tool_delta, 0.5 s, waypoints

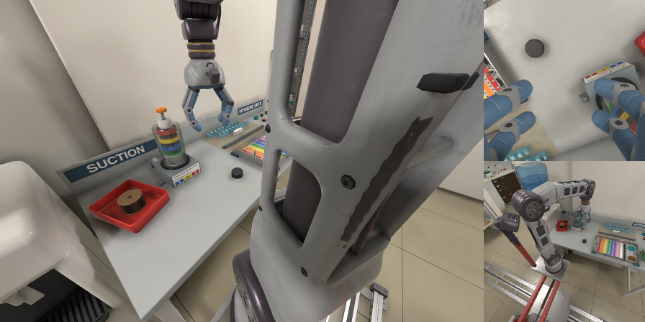R -90 165 435, 0 100 0, -89 0 -46, 59, tips 19 -38 146, 18 37 147, -18 37 147, -18 -39 147. Base. Camera 358, 0 57 82, 100 0 0

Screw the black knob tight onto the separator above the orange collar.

R528451602501500460480t500510500i500488499m500488499r500515499 B500500500
